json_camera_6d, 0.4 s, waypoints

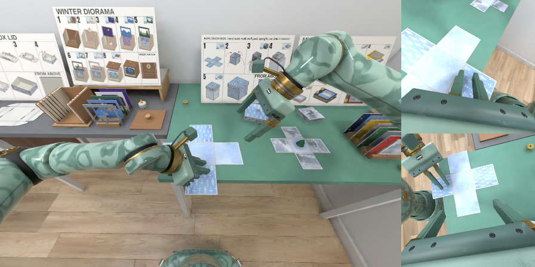R 133 -34 403, -50 57 65, -1 -75 66, 110. L 10 107 425, 63 31 71, 35 70 -62, 20. Base. Head 0 49. Camera 1263, 0 -66 -75
{"right": {"position": [0.133, -0.034, 0.403], "rotation": [-0.866, -0.322, -0.383, -0.010, -0.754, 0.657], "gripper": 0.110}, "left": {"position": [0.010, 0.107, 0.425], "rotation": [0.692, -0.640, -0.334, 0.350, 0.702, -0.620], "gripper": 0.020}, "base": [0.000, 0.000, 0.000], "head": [-0.002, 0.849]}

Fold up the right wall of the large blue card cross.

{"right": {"position": [0.133, -0.034, 0.403], "rotation": [-0.866, -0.323, -0.383, -0.010, -0.753, 0.657], "gripper": 0.110}, "left": {"position": [0.010, 0.121, 0.441], "rotation": [0.692, -0.640, -0.332, 0.351, 0.701, -0.620], "gripper": 0.020}, "base": [0.000, 0.000, 0.000], "head": [-0.005, 0.849]}
